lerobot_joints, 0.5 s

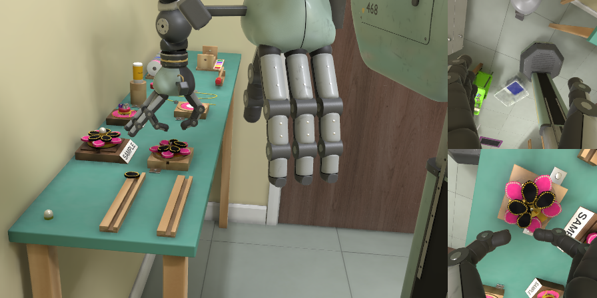R joints 94 75 -111 118 -73 -5 123, 398 -383 68, -1 5 -100, 99 14 0, 28, tips 0 -24 129, 23 102 130, 0 22 131, -23 101 131. L joints -21 137 34 131 -62 34 -108, 404 268 311, 0 0 -100, 0 -100 0, 126, tips 0 76 145, 23 -74 147, 0 -74 147, -23 -74 147. Torso joints 797. Base. Camera 570 704 488, -24 -89 -39, -97 24 4
{"right_j1.pos": 94.2, "right_j2.pos": 75.5, "right_j3.pos": -111.5, "right_j4.pos": 118.2, "right_j5.pos": -72.5, "right_j6.pos": -5.0, "right_j7.pos": 123.2, "right_grip.pos": 22, "right_thumb_x.pos": 0.0, "right_thumb_y.pos": -23.7, "right_thumb_z.pos": 129.4, "right_index_x.pos": 23.0, "right_index_y.pos": 102.0, "right_index_z.pos": 129.6, "right_middle_x.pos": 0.0, "right_middle_y.pos": 21.6, "right_middle_z.pos": 130.7, "right_ring_x.pos": -23.0, "right_ring_y.pos": 100.8, "right_ring_z.pos": 130.8, "left_j1.pos": -20.6, "left_j2.pos": 136.9, "left_j3.pos": 34.3, "left_j4.pos": 130.6, "left_j5.pos": -61.6, "left_j6.pos": 34.3, "left_j7.pos": -107.6, "left_grip.pos": 100, "left_thumb_x.pos": 0.0, "left_thumb_y.pos": 75.8, "left_thumb_z.pos": 144.9, "left_index_x.pos": 23.0, "left_index_y.pos": -74.1, "left_index_z.pos": 146.5, "left_middle_x.pos": 0.0, "left_middle_y.pos": -74.1, "left_middle_z.pos": 146.5, "left_ring_x.pos": -23.0, "left_ring_y.pos": -74.1, "left_ring_z.pos": 146.5, "t1.pos": 797.2, "forward.pos": 0.0, "left.pos": 0.0, "turn_left.pos": 0.0}

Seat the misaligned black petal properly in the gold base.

{"right_j1.pos": 99.9, "right_j2.pos": 72.1, "right_j3.pos": -115.9, "right_j4.pos": 117.8, "right_j5.pos": -75.6, "right_j6.pos": -1.1, "right_j7.pos": 70.0, "right_grip.pos": 22, "right_thumb_x.pos": 0.0, "right_thumb_y.pos": -22.9, "right_thumb_z.pos": 129.4, "right_index_x.pos": 23.0, "right_index_y.pos": 101.7, "right_index_z.pos": 129.8, "right_middle_x.pos": 0.0, "right_middle_y.pos": 21.1, "right_middle_z.pos": 130.6, "right_ring_x.pos": -23.0, "right_ring_y.pos": 103.1, "right_ring_z.pos": 128.6, "left_j1.pos": -20.3, "left_j2.pos": 137.0, "left_j3.pos": 34.4, "left_j4.pos": 130.5, "left_j5.pos": -61.7, "left_j6.pos": 34.7, "left_j7.pos": -107.7, "left_grip.pos": 100, "left_thumb_x.pos": 0.0, "left_thumb_y.pos": 75.8, "left_thumb_z.pos": 144.9, "left_index_x.pos": 23.0, "left_index_y.pos": -74.1, "left_index_z.pos": 146.5, "left_middle_x.pos": 0.0, "left_middle_y.pos": -74.1, "left_middle_z.pos": 146.5, "left_ring_x.pos": -23.0, "left_ring_y.pos": -74.1, "left_ring_z.pos": 146.5, "t1.pos": 794.6, "forward.pos": 0.1, "left.pos": 0.0, "turn_left.pos": 0.0}
